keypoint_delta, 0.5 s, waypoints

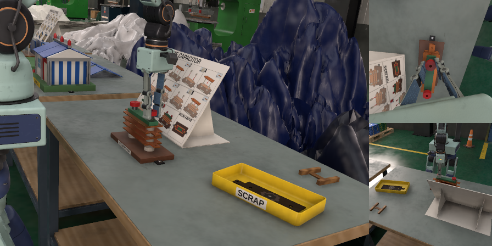R -66 319 1157, 0 100 0, -62 0 -78, 28. Base. Camera 457, 3 29 96, 100 -9 0

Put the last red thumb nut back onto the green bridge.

R500501500490500459511500544 B500500500
